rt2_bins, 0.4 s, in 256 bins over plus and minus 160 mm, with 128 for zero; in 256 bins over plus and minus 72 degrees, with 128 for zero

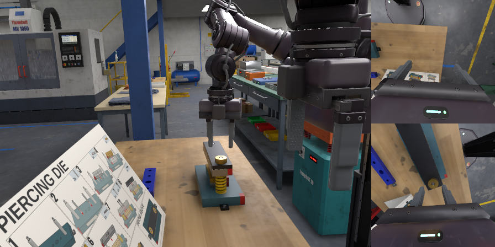R 380 -15 178, 0 0 -100, -96 29 0, 44. L 337 409 296, 0 -1 -100, 3 100 -1, 110. Base. Camera 508 731 431, -4 -97 -25, -100 5 -4

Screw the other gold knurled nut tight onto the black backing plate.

0 128 127 128 128 128 128 152 128 127 128 128 128 128 0 154 84 128
